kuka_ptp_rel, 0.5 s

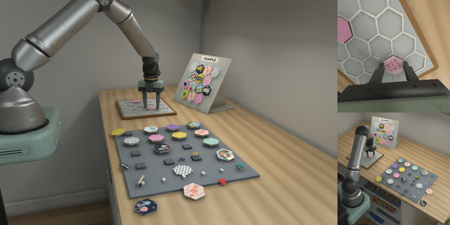R joints -18 45 14 93 -15 44 -21, 537 261 848, 0 0 -100, 87 -50 0, 49. Torso joints 514. Camera 264 -940 1230, 27 91 -32, 96 -29 0

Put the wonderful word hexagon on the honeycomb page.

PTP_REL {A1 -0.01, A2 0.28, A3 -0.02, A4 -0.13, A5 -0.02, A6 -0.19, A7 0.00}
GRIP(64.2)
